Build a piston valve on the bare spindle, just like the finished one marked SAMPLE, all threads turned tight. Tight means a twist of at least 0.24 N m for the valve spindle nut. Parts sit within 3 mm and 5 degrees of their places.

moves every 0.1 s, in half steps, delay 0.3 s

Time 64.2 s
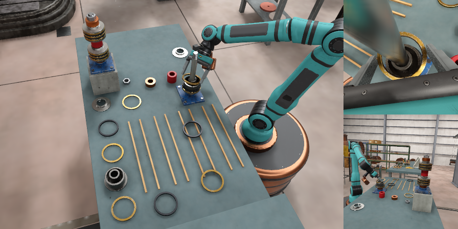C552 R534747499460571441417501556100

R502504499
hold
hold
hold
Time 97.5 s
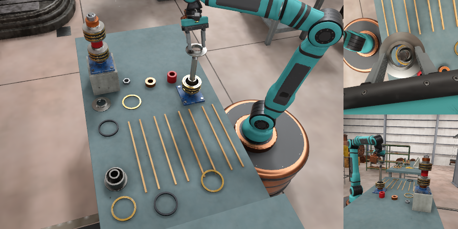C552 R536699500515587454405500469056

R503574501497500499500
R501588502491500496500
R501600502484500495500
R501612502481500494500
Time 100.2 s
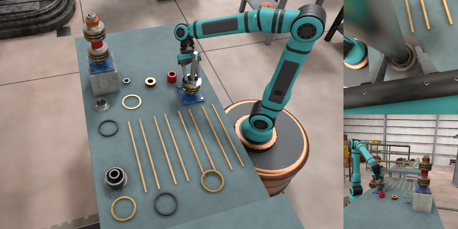C552 R536748500520574436405500470056

hold
hold
R500488509
R495472525
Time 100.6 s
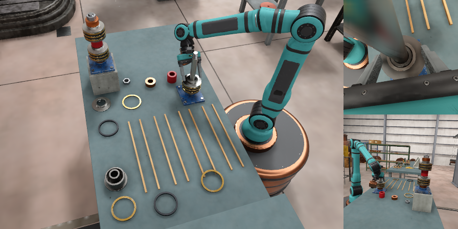C552 R536748500521574436405500470079

R479452548500504500500
R463434565503508501500
R437442576505518502500
R412466580508530503500
R403512575510538502500
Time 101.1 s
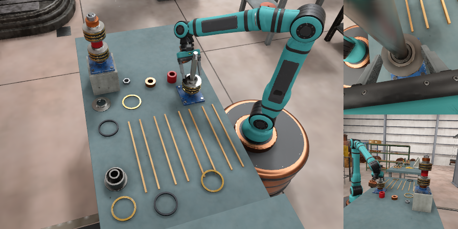C552 R535745503520574436405500470079

R410558565512542501500
R428584552512542501500
R446594540510538502500
R463586529508530503500
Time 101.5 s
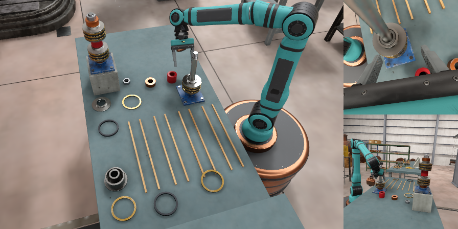C552 R523739516511577437401500483079

R473572522507520501500
R485552514
hold
hold
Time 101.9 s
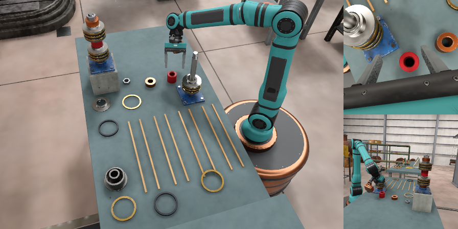C552 R512752523498580440400501504079

hold
hold
R499508498501500502497
R499516498
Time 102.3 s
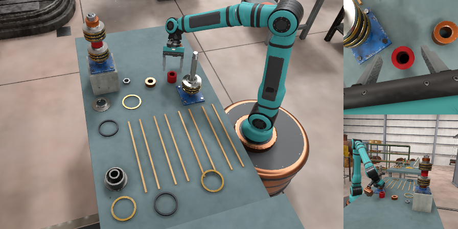C552 R510759525496581441400501508079

R499524498
R502526499501500502500
R504526498
R504526498
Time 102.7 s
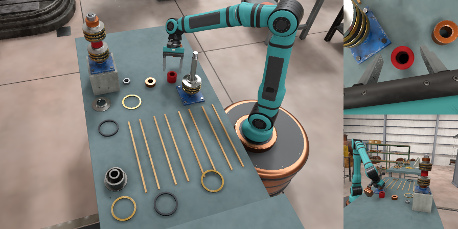C552 R510760525495581442400500508076

R502526499
R502526499
R502518499
hold
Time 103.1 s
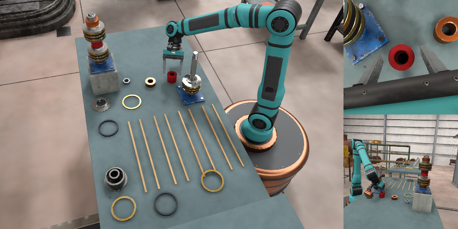C552 R510765525495581442400500508076

hold
hold
R502498499500500500462
hold
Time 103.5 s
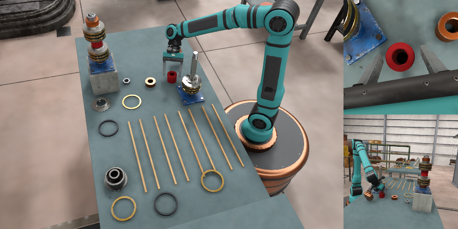C552 R510768525495581442400500508076

hold
hold
hold
hold
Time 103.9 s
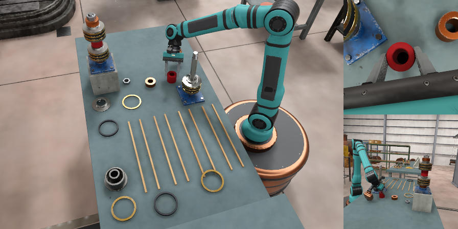C552 R510768525495581442400500508053

R502494499
R502470499
R504442498
R508402494
R513372491
R514356488
R515350486
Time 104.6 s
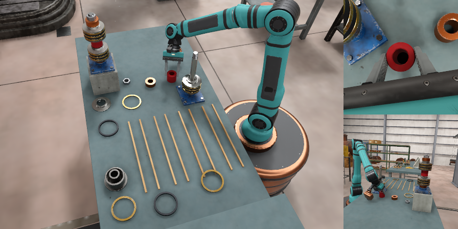C552 R510766525495581442400500508053

R517348485
R518346482
R520346481
R521348480
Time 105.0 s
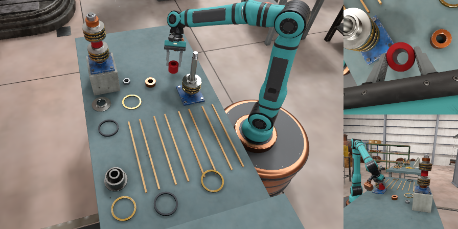C552 R512745524495581442400500508053

R523348479
R524350477
R529350472
R535358467498500501500
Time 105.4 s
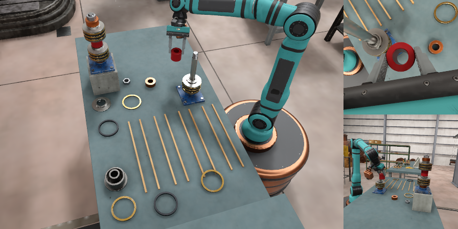C552 R514722521495581442400500508053

R553388449
R570426434
R578466423
R577494426
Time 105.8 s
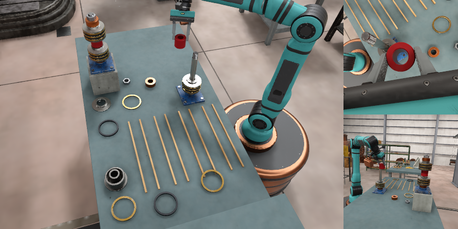C552 R518699517495581442400500508053

R565508438
R552512452
R534508470
hold
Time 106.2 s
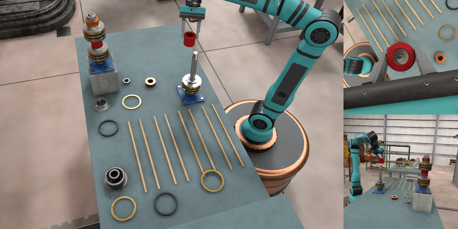C552 R529691506495581442400499508053

hold
hold
hold
R502510499497500499500
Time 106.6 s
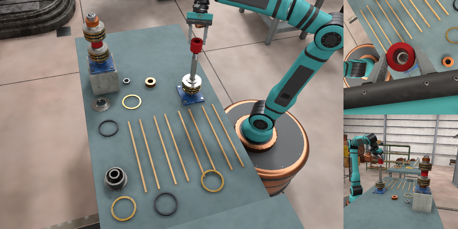C552 R535693500495581442400499508053

R504528498
R502550499
R503564501
R503578501
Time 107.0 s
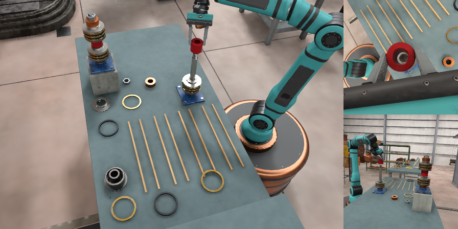C552 R535694499495581441400500508053

R503590501
R503608501
R503620501
R504624500
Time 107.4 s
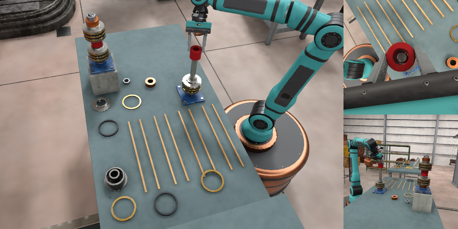C552 R535705499495580441400500508053

R504616500
R503594501
R503570501
R503546501
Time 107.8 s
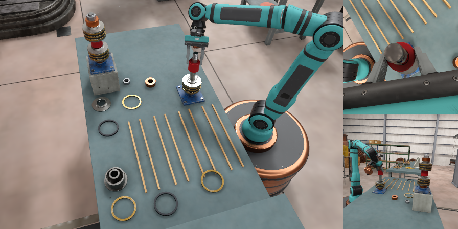C552 R535725499495580440400500508053

R503528501
R504514500
hold
hold
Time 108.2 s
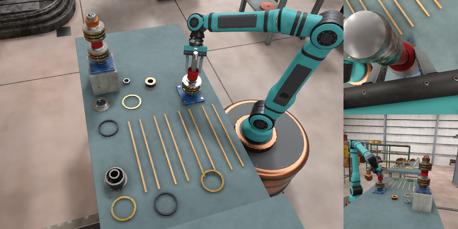C552 R535737499495580441400500508053

hold
R502498499500500500523
hold
hold
hold
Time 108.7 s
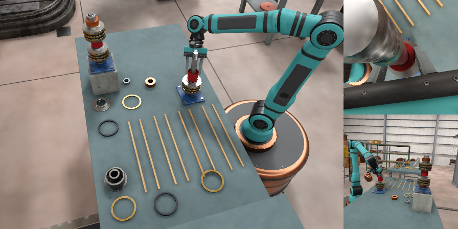C552 R536738499495581441400500508053

R502488508
R503466523
R493446544
R477436565
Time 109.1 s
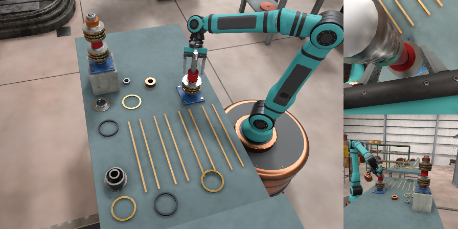C552 R535738499495581441400500508076

R445446574
R411466573
R384490558502500499500
R368508539
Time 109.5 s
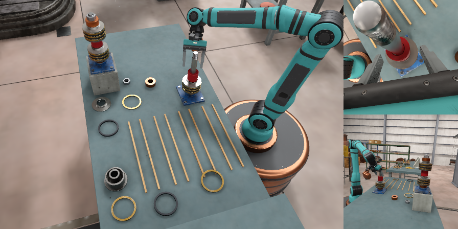C552 R534731506495581441400500508076

R362518511503498501500
R363522481
R370524451503498501500
R382524425503498501500
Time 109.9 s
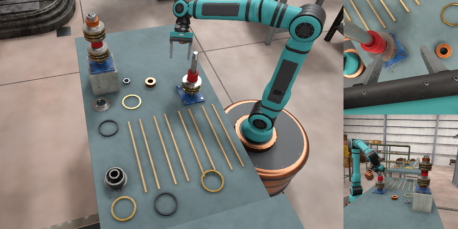C552 R516729516496581442400501508076

R393524406503498501500
R403522392503498501500
R410520382
R418522376503498501500
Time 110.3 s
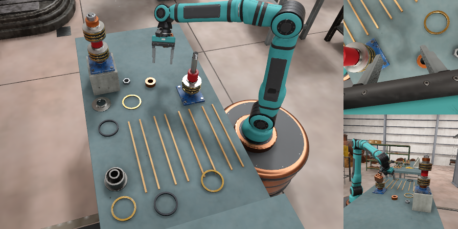C552 R495733509497582443400501506076

R421520374
R425520372504498503500
R427518371
R428520368501498502500
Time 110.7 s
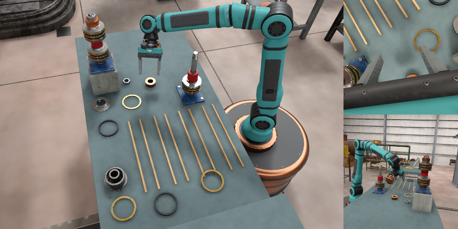C552 R480737491498583444400501505076

R429520368501498502500
R433520366503498501500
R439518365503498501500
R446518361503498501500
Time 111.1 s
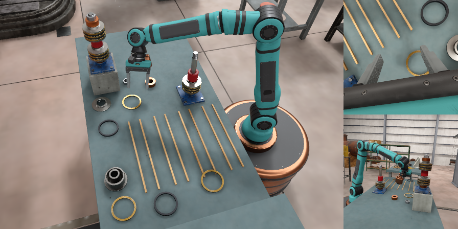C552 R467740472498584446400500504076

R454518358501498502500
R462518356501498502500
R468518355501498502500
R476518353503498501500
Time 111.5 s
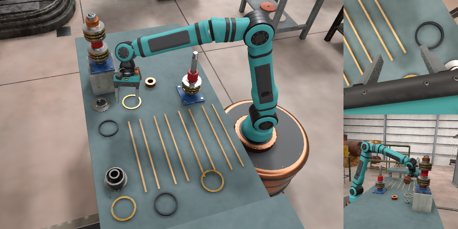C552 R457744451499585447400501502076

R481518351503498501500
R489518349503496501500
R495516351
R501516350
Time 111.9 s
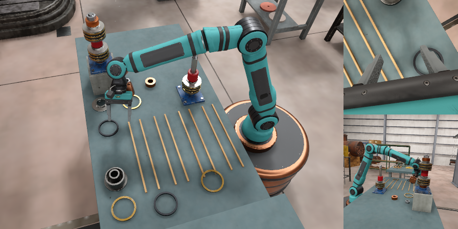C552 R451748428500586448400500501076

R505514352500498500500
R510516354
R513514364501498502500
R514512377
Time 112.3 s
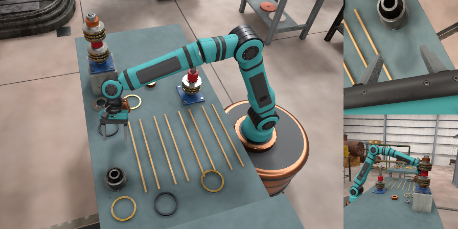C552 R449751404500586450400500499076

R513510393
R513506406500500500500
R512504429
R507502456
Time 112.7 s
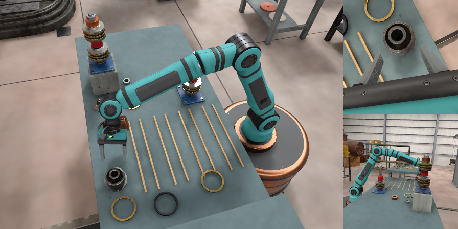C552 R451754383500587450400500499076

hold
hold
hold
hold
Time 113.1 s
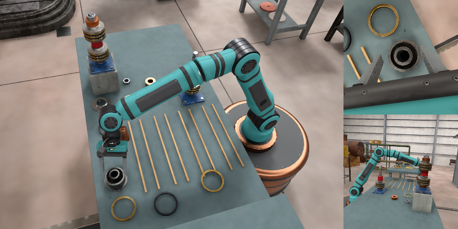C552 R452755372501587451400500499076

R501506502498502501490
R499514503
R499522503497504499500
R499524503
R499526503
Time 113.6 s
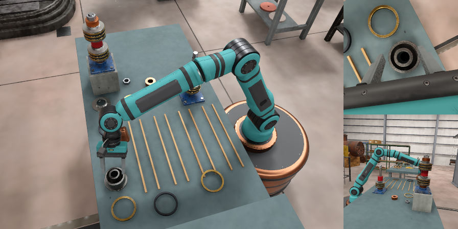C552 R452755371500587450400500499066

R501524502
R501524502
R501524502
hold
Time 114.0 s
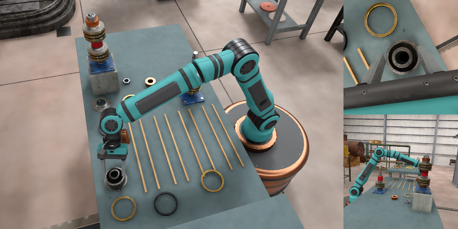C552 R451759371500586449400500500066

R501508502
hold
hold
hold
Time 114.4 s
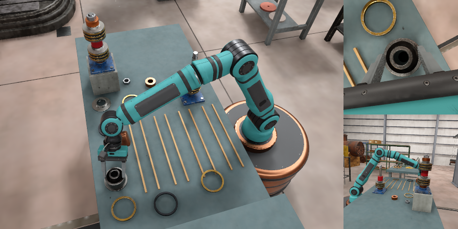C552 R451763372500586449400500500066

R503498501500500500461
hold
hold
hold
hold
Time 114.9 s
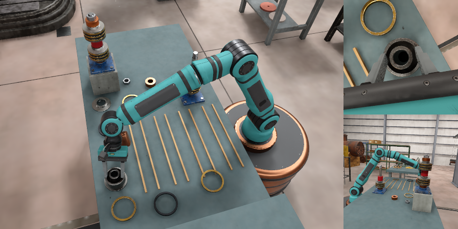C552 R451763372500586449400500500045

hold
R502486504
R503466505
R509436513
R518402527
R527372545
R535360556499500503500
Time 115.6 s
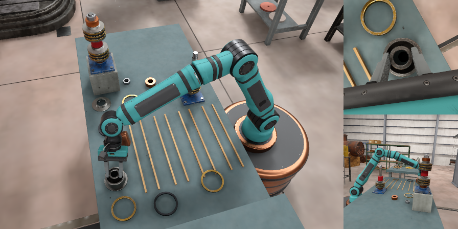C552 R452763372500586450400501500043

R539360565
R543362568498498501500
R545366572498498501500
R546368573
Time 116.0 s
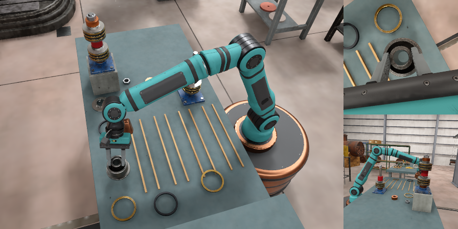C552 R456745378500587450400500500043

R546368575
R547368577
R550370578498498501500
R552374581
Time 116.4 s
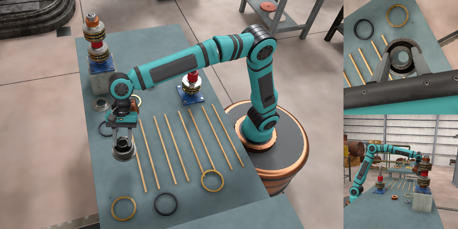C552 R463725389500587450400500500043

R554378585
R557382588
R560388593500498500500
R564396598
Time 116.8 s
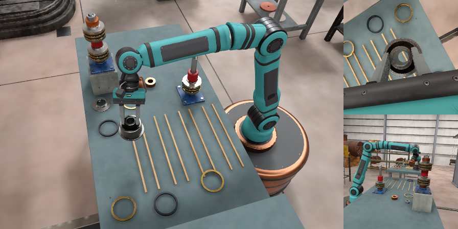C552 R471706401501587450400500499043

R569412606
R574428613498498501500
R578448620
R580464623499498503500
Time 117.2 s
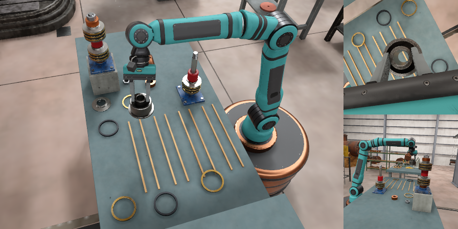C552 R480690415501587450400501498043

R580480625
R583486626
R583492626500498500500
R583494626
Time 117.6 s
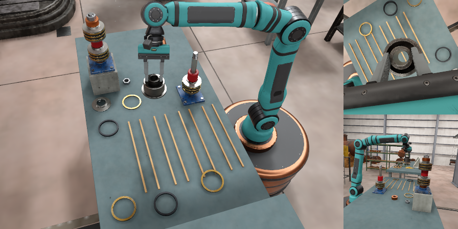C552 R492683433501587450400500497043

R583496626
R581498627500498500500
R584500628
R583500626
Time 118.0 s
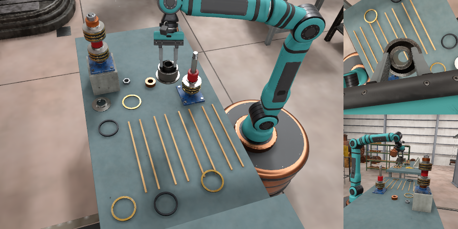C552 R505683453502587450400500496043

R582502624
R581502623
R576502616
R569502606500498500500
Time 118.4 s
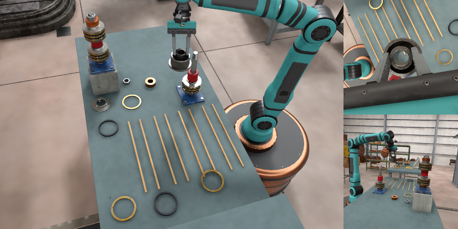C552 R518684473502587450400500496043

R561500590
R551500575
R538498555
R524496535
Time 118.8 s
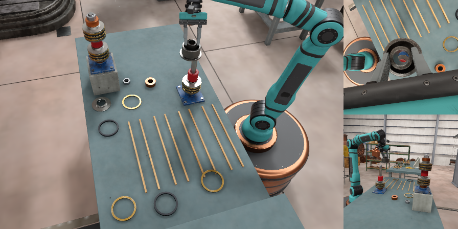C552 R530686491502587450400500495043

hold
hold
hold
hold
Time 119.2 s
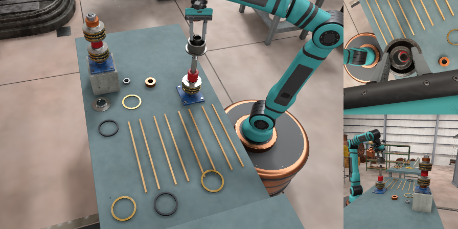C552 R535687499502587450400500495043

R503506501
R502520499
R502538499
R503546501
R503556501
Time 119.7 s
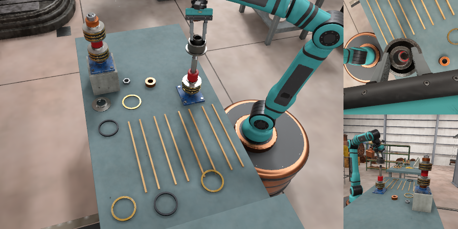C552 R536688499502587450400500495043

R503562501
R503576501
R503586501
R503588501
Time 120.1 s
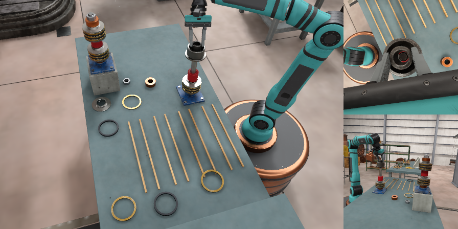C552 R536697499502587450400500495043

R503582501
R503566501500502500500
R503548501
R504532500
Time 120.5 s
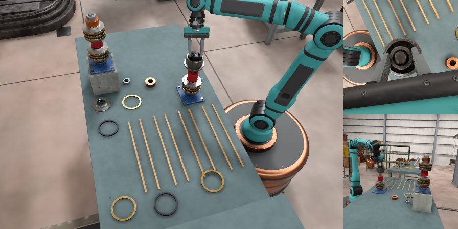C552 R535711499502587450400500495043

R503518501
R503508501
hold
hold
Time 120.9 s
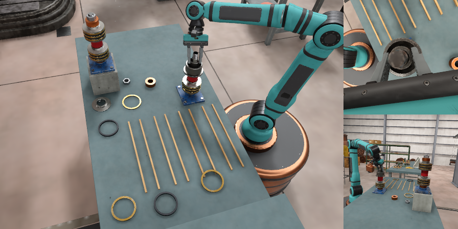C552 R536721499502587450400500496043

R501492502
hold
hold
R503492501
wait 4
R503492501500500500540
R502498499500500500540
R502502499500500500540
R502504499500500500532
